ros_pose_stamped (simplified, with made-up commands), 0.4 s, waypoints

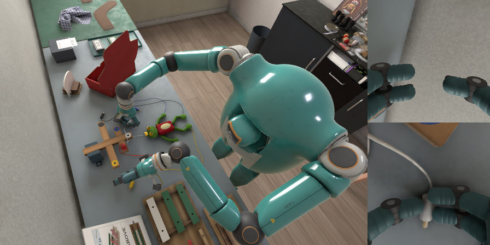R 446 -395 8, 9 1 -100, 55 -84 4, 6, tips 0 -14 131, 12 7 130, -12 11 131. L 589 -103 167, 86 -21 -47, 51 24 82, 26, tips 0 23 129, 12 -21 131, -12 -21 130. Base. Camera 569 133 865, -36 -39 -84, -83 54 11
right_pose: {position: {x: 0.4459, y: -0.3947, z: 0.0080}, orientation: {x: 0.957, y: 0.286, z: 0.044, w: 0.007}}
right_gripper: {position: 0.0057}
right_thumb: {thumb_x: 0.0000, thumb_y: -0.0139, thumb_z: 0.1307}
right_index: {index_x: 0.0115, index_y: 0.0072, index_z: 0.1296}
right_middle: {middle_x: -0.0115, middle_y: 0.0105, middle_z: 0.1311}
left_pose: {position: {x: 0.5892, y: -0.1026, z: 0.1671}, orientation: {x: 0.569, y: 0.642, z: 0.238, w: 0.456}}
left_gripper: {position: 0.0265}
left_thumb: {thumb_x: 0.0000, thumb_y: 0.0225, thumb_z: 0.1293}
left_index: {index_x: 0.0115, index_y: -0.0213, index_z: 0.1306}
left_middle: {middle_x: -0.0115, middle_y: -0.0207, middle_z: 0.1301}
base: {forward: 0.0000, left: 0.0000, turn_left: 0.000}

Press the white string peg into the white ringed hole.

right_pose: {position: {x: 0.4459, y: -0.3946, z: 0.0069}, orientation: {x: 0.957, y: 0.286, z: 0.045, w: 0.008}}
right_gripper: {position: 0.0000}
right_thumb: {thumb_x: 0.0000, thumb_y: -0.0107, thumb_z: 0.1287}
right_index: {index_x: 0.0115, index_y: 0.0070, index_z: 0.1291}
right_middle: {middle_x: -0.0115, middle_y: 0.0046, middle_z: 0.1282}
left_pose: {position: {x: 0.5881, y: -0.1015, z: 0.1608}, orientation: {x: 0.562, y: 0.665, z: 0.232, w: 0.435}}
left_gripper: {position: 0.0258}
left_thumb: {thumb_x: 0.0000, thumb_y: 0.0223, thumb_z: 0.1289}
left_index: {index_x: 0.0115, index_y: -0.0211, index_z: 0.1305}
left_middle: {middle_x: -0.0115, middle_y: -0.0203, middle_z: 0.1299}
